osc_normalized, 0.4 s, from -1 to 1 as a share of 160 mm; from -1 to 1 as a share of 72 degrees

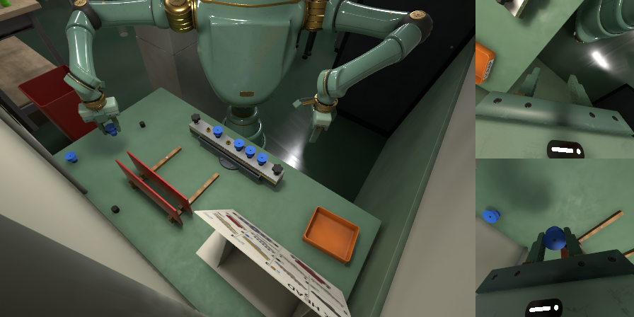R 349 -507 1009, 1 -1 -100, -33 94 -1, 36. L 399 217 1032, 0 0 -100, -99 17 0, 56. Base. Camera 954 -85 1657, -58 4 -81, 4 100 2

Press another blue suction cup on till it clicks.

[0.026, 0.578, 0.033, 0.000, 0.000, 0.000, 0.52, 0.000, 0.000, 0.000, 0.000, 0.000, 0.000, -0.01, 0.000, 0.000, 0.000]
